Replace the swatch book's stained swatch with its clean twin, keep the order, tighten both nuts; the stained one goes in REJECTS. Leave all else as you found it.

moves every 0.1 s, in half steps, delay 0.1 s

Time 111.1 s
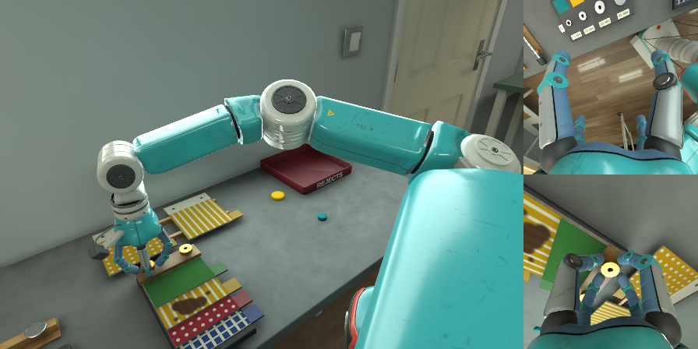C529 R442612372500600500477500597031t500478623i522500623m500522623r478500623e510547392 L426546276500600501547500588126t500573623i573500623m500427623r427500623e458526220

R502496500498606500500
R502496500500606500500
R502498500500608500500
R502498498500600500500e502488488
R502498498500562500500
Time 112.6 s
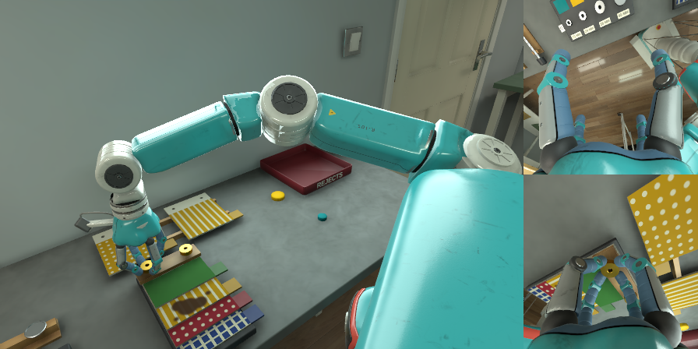C529 R441612372500600500554500584022t500482623i516500625m500518624r481500624e510544391 L426546276500600501547500588126t500573623i573500623m500427623r427500623e458526220

R502498498500394502500t500513494i482500489m500483491r519500490
R502496498502394502500t500510496i486500492m500487494r515500493
R502496500502396500500e500508504
R502496500502396500500
R502496500500394500500
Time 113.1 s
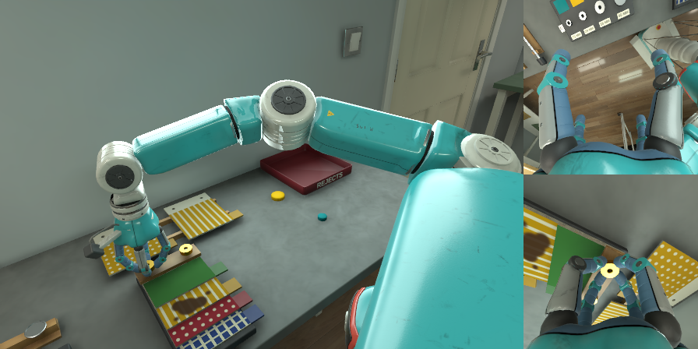C529 R441613372500600500459500591019t500484623i515500623m500516623r482500623e510547393 L426546276500600501547500588126t500573623i573500623m500427623r427500623e458526220

R502496500500394500500e500506504
R502496502500396500500
R502496500502396502500t500510495i485500492m500487493r515500492
R502496502502394502500i486500493m500488494r514500493
R500496502500394500500i485500492m500487493r515500492
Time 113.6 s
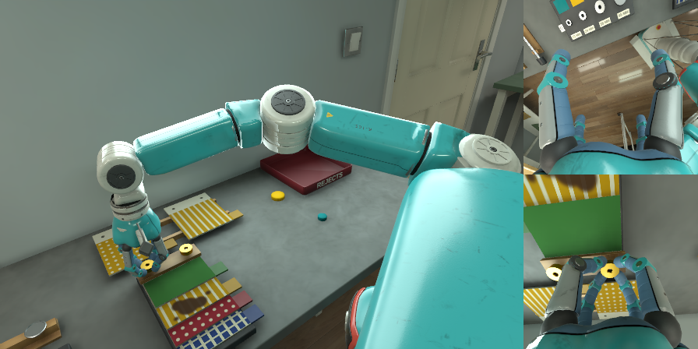C529 R442613372500600500400500505019t500484623i515500623m500516623r483500623e510550395 L426546276500600501547500588126t500573623i573500623m500427623r427500623e458526220

R500496500500394500500t500509496i486499493m500488494r514499493e498506500
R500496498500394502500
R502496498502396502500t500511495i484499491m500486493r516499492
R502496498502396500500i484499491r516499492
R500496498502394500500t500511494i483499490m500485492r517499491e500504498
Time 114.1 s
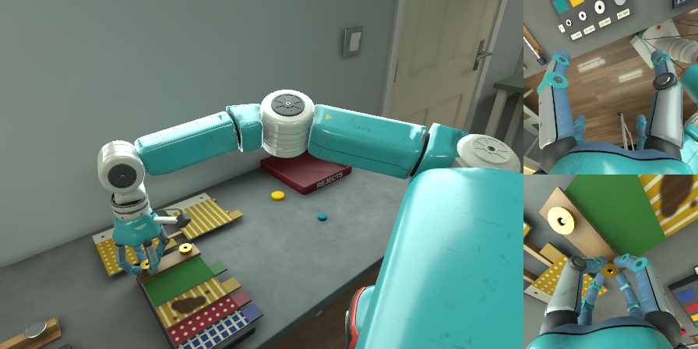C529 R442612372500600500433500425019t500484623i515500623m500516623r483500623e510552396 L426546276500600501547500588126t500573623i573500623m500427623r427500623e458526220

R500496498500394500500i483499491r517499491
R502494498500394500500t500513494i481499490m500483491r519499490
R502494498500394502500t500509496i486499493m500488494r514499493e498504504
R502496498500394502500i486499493r514499493
R502494498500396500500i486499493r514499493
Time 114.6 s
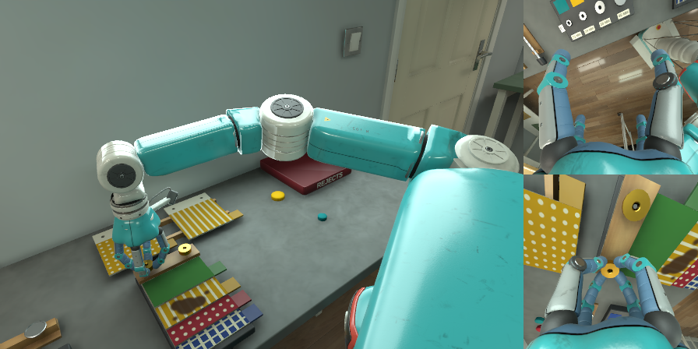C529 R441612372500600500537500407019t500484623i515500623m500516623r482500623e510554396 L426546276500600501547500588126t500573623i573500623m500427623r427500623e458526220

R502496498502396500500i486499493r514499493e500502498
R502496498502394502500
R504494498500394502500
R502496500500394500500t500510495i485499492m499487493r515499492
R502496500502402500500i486499493m499488494r515499493e500504498
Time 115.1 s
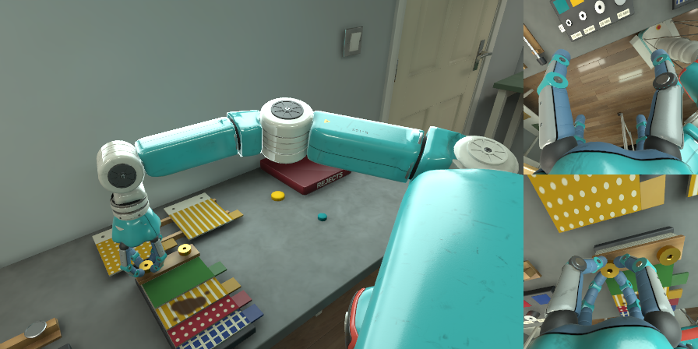C529 R441612372500600500598500480019t500484623i515500623m500516623r482500623e510556397 L426546276500600501547500588126t500573623i573500623m500427623r427500623e458526220

R502494500502440500500i486499493m499488494r515499493
R502496500500478500500i486499493m499488494r514499493
hold
Ri486499493m499488494r515499493
R502496498500502500500t500507497i489499495m499491496r511499495
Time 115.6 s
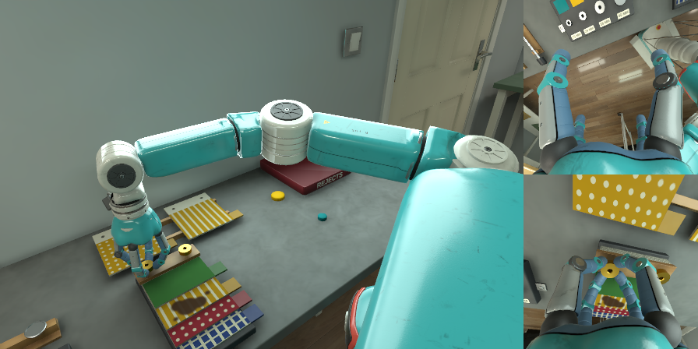C529 R441612372500600500600500507019t500484623i515500623m500516623r482500623e510556397 L426546276500600501547500588126t500573623i573500623m500427623r427500623e458526220

R502496498500510500500t500502499i496500499m500497499r504500499
R502494498500524500500t500499500i501500500m500501500r499500500
R502496498500556500500t500498500i502500500m500502500r498500500
R502496500500588500500t500497500i503500500m500503500r497500500e502492500 Le500500500
R502498500498604500500t500497500i503500500m500503500r496500500
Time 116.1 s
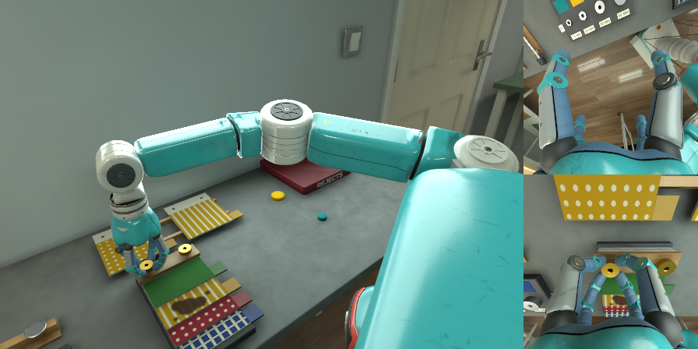C529 R441612372500600500594500467024t500481623i518500624m500519623r480500623e510555396 L426546276500600500547500588126t500573623i573500623m500427623r427500623e458526220

R502496500498606500500i502500500
R502498500500606500500r499500500e502492498
R502498500500608500500t500499500i503500499
R502496498500608500500m500501500
R502496498498606500500
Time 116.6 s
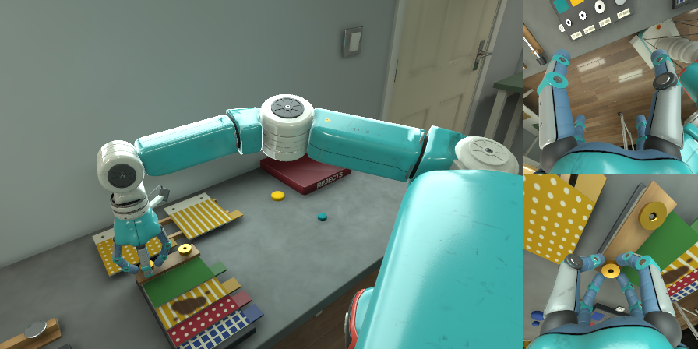C529 R441612372499600500531500405029t500479623i520500623m500521623r478500623e510554396 L426546276500600501547500588126t500573623i573500623m500427623r427500623e458526220

R502498498498606500500i501500500e498492496
R502498500498606498500
R502496500500606498500
R502498500500606500500e500490496
R502496500500606500500
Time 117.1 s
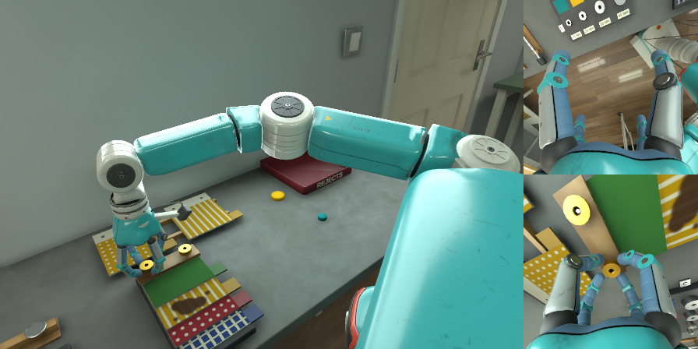C529 R441612372500600500436500423030t500479623i522500623m500522623r478500623e510553396 L426546276500600501547500588126t500573623i573500623m500427623r427500623e458526220

R502494500500608500500
R502498498498608500500e498494496
R500498498498606500500
R502496500500606500500
R502496500500606500500e502486494
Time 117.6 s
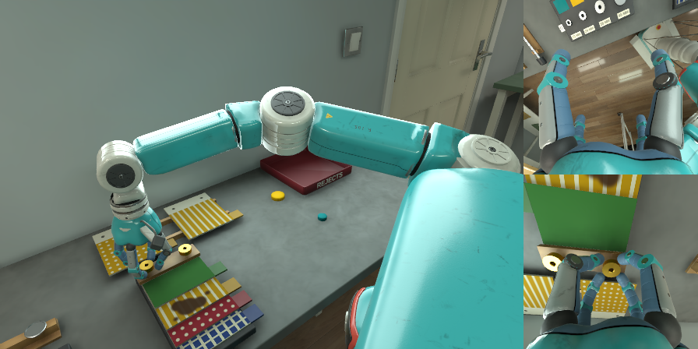C529 R441612372500600500403500523030t500479623i522500623m500522623r478500623e510550395 L426546276500600501547500588126t500573623i573500623m500427623r427500623e458526220

R502496500500606500500
R502496498500606500500
R502498500498606500500
R502498500498606500500e502490496
R500496500500608500500
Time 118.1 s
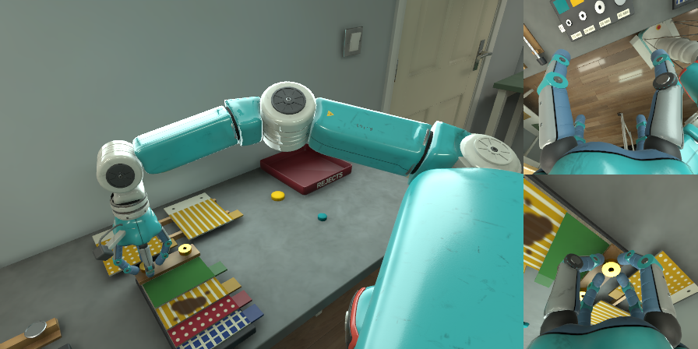C529 R442612372500600499458500591030t500479623i522500623m500522623r478500623e510548393 L426546276500600501547500588126t500573623i573500623m500427623r427500623e458526220

R500496498500606500500
R502496498500606500500e502486490
R502498500500606500500
R502498498500606500500
R502496498498600500500
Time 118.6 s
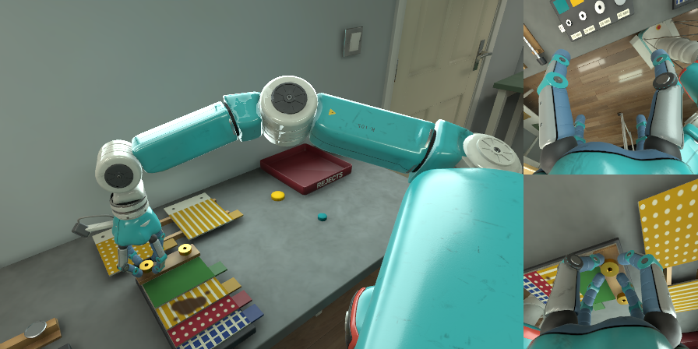C529 R441612372500600500555500584030t500479623i522500623m500522623r478500623e510545391 L426546276500600501547500588126t500573623i573500623m500427623r427500623e458526220

R502496500500562500500
R502496500500522500500
Re500496496
R502498500
hold
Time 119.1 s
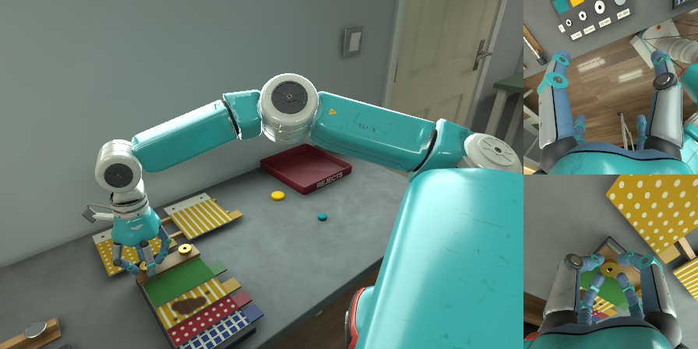C529 R441612372500600500582500557030t500479623i522500623m500522623r478500623e510543390 L426546276500600501547500588126t500573623i573500623m500427623r427500623e458526220

Rt500504500i496500500m500496500r505500500
R502496500500496500500t500505500i495500500m500495500r506500500
R502498500500492500500t500505500i495500500
R502498498500482502500t500501500i495500500m500495500r506500500
R502498500502466502500t500500499i495500500m500495500r501500499
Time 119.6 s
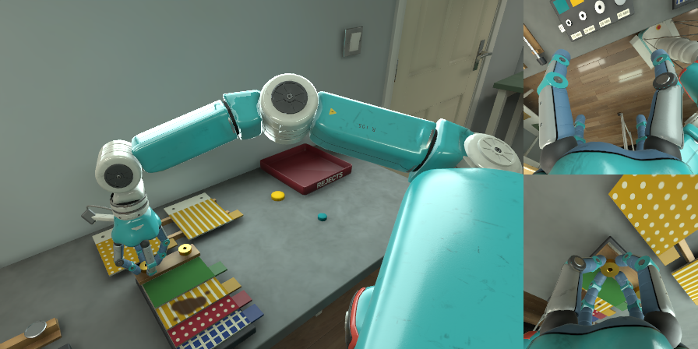C529 R441612372500600500579500561022t500482624i518500623m500518623r482500624e510544390 L426546276500600501547500588126t500573623i573500623m500427623r427500623e458526220

R502498500502436500500t500502499i499500499m500499499r502500499
R502498500500408500500t500508497i492500496m500493496r510500495e496510506
R502498498500398500500t500513495i485500492m500487493r517500492
R502496498502396500500
R502496500502394500500m500487493e498512506
